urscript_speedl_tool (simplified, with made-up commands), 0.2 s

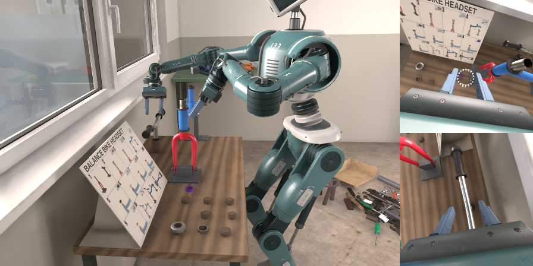R -232 453 1560, -4 89 -46, -100 1 10, 56. L -29 343 1162, -58 82 5, 8 0 100, 39. Base. Camera 662, -1 34 94, 100 2 0

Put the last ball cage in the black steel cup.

right: speedl(in_tool([0.000, 0.000, 0.000, 0.00, 0.00, 0.00]), a=5)
right: rq_move(125)
left: speedl(in_tool([0.146, 0.174, -0.070, -0.25, -0.02, 0.29]), a=5)
left: rq_move(188)
set_base([0.000, 0.000, 0.00])
